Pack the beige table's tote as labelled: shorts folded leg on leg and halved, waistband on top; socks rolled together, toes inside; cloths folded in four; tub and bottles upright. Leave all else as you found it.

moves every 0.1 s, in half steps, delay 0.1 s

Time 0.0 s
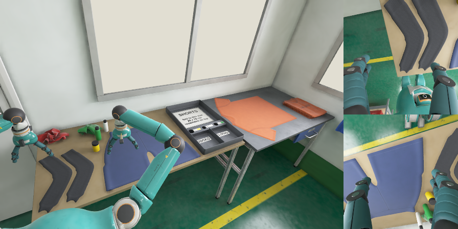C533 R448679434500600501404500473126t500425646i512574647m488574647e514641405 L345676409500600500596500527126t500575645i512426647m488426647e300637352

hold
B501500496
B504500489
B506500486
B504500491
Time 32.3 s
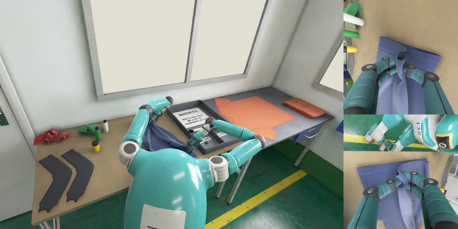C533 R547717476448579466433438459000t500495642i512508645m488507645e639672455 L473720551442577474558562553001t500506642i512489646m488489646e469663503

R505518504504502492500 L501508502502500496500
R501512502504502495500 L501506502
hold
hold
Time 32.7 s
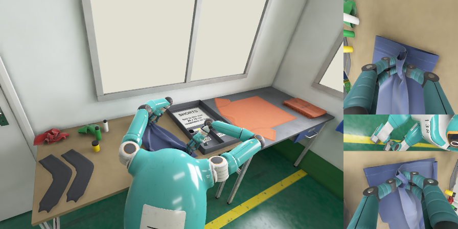C533 R548720476452582468429443458000t500495642i512508645m488507645e639672456 L474722551443579475559560554001t500506642i512489646m488489646e468663503

hold
Rt500514493i500487494m500487494 L499498498t500486492i500515493m500515493
R499498498t500504498i500495497m500496497 Lt500496498i500507497m500507497
R498498497t500491503i500505501m500506501 L499498498t500508502i500497500m500497500
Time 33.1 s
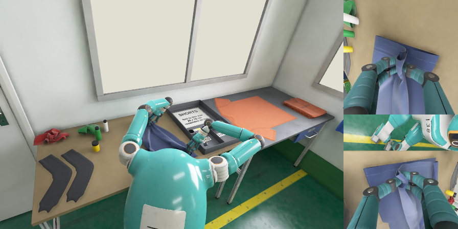C533 R548720476452582468429443458000t500495642i512509645m488507645e639672456 L473721551443579475559560554001t500507642i512489646m488489646e467663503

R498498497t500489503i500507501m500508501 L498498497t500511503i500495501m500494501
R497496500t500483504i500512502m500513502 L498498497t500516503i500490501m500489501
R497496500t500491502i500507501m500507501 L499498498t500510502i500494501m500493501
R497498500t500491501i500508501m500508501 L499498498t500508500i500492500m500492500
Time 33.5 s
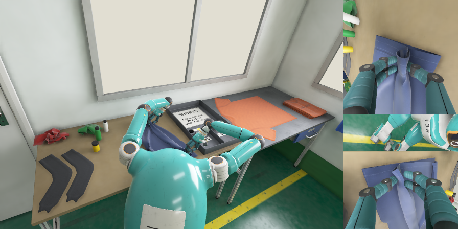C533 R547719476452582468429443458021t500480646i512518647m488518646e639672456 L473721551443579475559560554024t500522646i512481647m488481647e466662503

R496498498t500497500i500504500m500504500 L498498497t500503500i500496500m500496500
Rt500494500i500507500m500507500 L496498498t500504500i500494500m500495500
R498498497t500498500i500503500m500503500 L497498500t500503500m500496500
R498498497t500494500i500506500m500506500 L499496498t500505500i500495500m500495500
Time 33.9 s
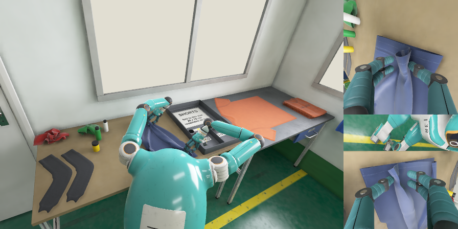C533 R546719475452582468429443458031t500475646i512524647m488524647e639672456 L472721550443579475559560554032t500525645i512476647m488476647e465661503

Rt500497500i500503500m500503500
R504496502502498496500t500496500i500505500m500505500 L506496505501500494500t500503500i500497500m500497500
R509494506505498494500t500497500 L515496511503502490500t500503500i500497500m500497500
R514492509509500489500i500503500m500503500 L523492515505504486500i500497500
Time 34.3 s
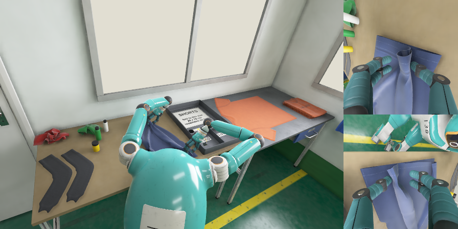C533 R547718476455584470428445456040t500471646i512528647m488528647e638671456 L474720551446581476562557554040t500529645i512472647m488472647e466661503

R519490509511500485500t500497500i500503500m500503500 L527488517505504484500t500503500i500497500m500497500
R516488508513500483500e496476501 L526484516506504481500
R513486508511500482500t500498500i500502500m500502500e489470505 L524484512507504480500t500502500i500498500m500498500
R510484507511500482500e490476507 L520482510507504480500
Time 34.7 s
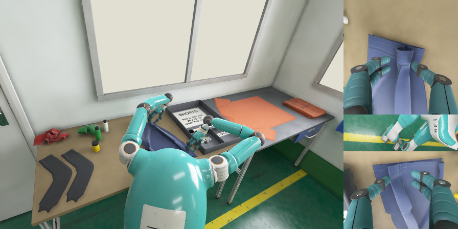C533 R552715478467592478421461452045t500468646i512531647m488531647e637665457 L481716555459590482572543555046t500532645i512469647m488469647e465658503

R509482506511500482500t500498500i500502500m500502500e490478507 L519482506506504481500t500502500i500498500m500498500
R508476504511500482500e487476509 L518476504507504480500t500501500
R507474502511502482500t500498500i500502500m500502500 L514476502507504480500t500502500i500498500m500498500
R503470500513502483500 L509472499507504480500t500501500
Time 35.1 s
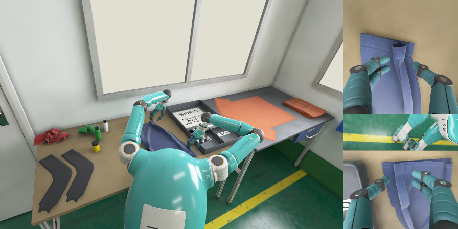C533 R553710479480597487417476450049t500467646i512532647m488532647e634660458 L485711556473595488579529554049t500534645i512467647m488468647e459653501

R500468500511502485500t500498500i500502500m500502500 L504470495506504481500t500502500i500498500m500498500
R498460497510502483500 L500462493506504481500
R492450493508502484500t500498500i500502500m500502500 L497458490509506481500t500502500i500498500m500498500
R489446488508502487500 L495452486509506481500
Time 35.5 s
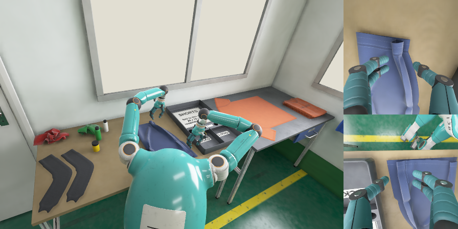C533 R553702479490599494414489450051t500465646i512534647m488534647e630654461 L485704554485599494584516552052t500535645i512466647m488466647e448647499

R486448488507502490500t500498500i500502500m500502500 L492448486507506482500t500502500i500498500m500498500
R485450486506502491500e470460507 L488448484505506484500
R485452486506502491500 L488452484504506485500
R487464489504502492500 L491462487503504488500e471480481
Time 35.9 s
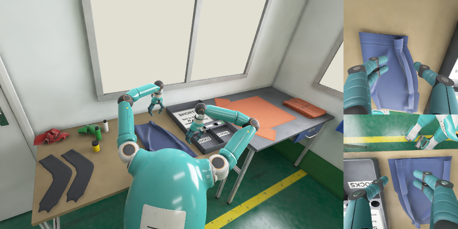C533 R550690476498600499413498451054t500464646i512535647m488535647e623645463 L483693551497600499587503549055t500537645i512465647m488465647e438642494

R492478493 L494476492
R498490497 L498490497
R500498500500500500500 L500498500500500500500
hold
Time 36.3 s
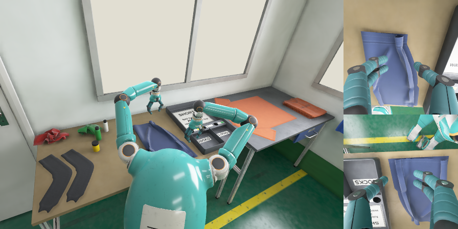C533 R549687475500600500412500452055t500464646i512535647m488535647e621644464 L482690550500600500588500548055t500537645i512464647m488465647e436640492

hold
R494500502500506500500t500498500i500502500m500502500 L496502495500506500500t500501500i500498500m500498500
R488500504500514500500t500496500i500504500m500504500 L494502492500512500500t500504500i500496500m500496500
R479502505500522500500 L490502490500520500500
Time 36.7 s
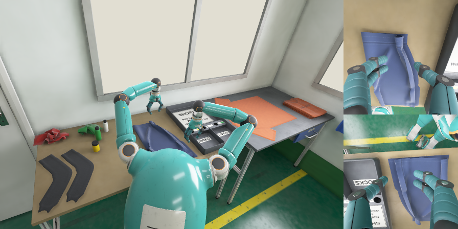C533 R548687475500600500410500456057t500462646i512537647m488537647e620643464 L482690549500600500590500544057t500538645i512463647m488463647e434640492

R475506506500530500500t500497500i500503500m500503500 L486504488499524498500t500504500i500496500m500496500
R476508508500532500500t500497500i500504500m500504500 L487506485499526498500t500503500i500497500m500497500
R476510508500530500500t500496500i500504500m500504500 L488508487500528500500t500504500i500496500m500496500
R476512508500530500500t500496500i500504500m500504500e477488509 L491512487500528500500t500504500i500496500m500496500
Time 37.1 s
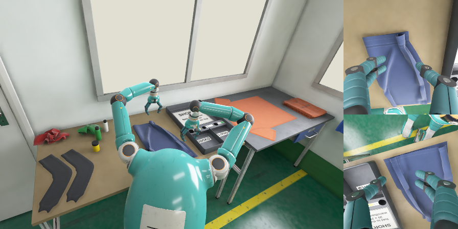C533 R542689477500600500402500478065t500458646i512541647m488541647e616642467 L479691546500600500597500525066t500542645i512459647m488459647e429641491

R476514508500532500500t500496500i500504500m500504500 L491514487500526500500t500504500i500496500m500496500
R477516509500532500500t500496500i500504500m500504500 L491514487500526500500t500504500i500496500m500496500
R479520508500532500500t500496500i500504500m500504500 L492516489500526500500t500504500i500496500m500496500
R479522508502530499500t500496500i500504500m500504500 L495518489500526500500t500504500i500496500m500496500
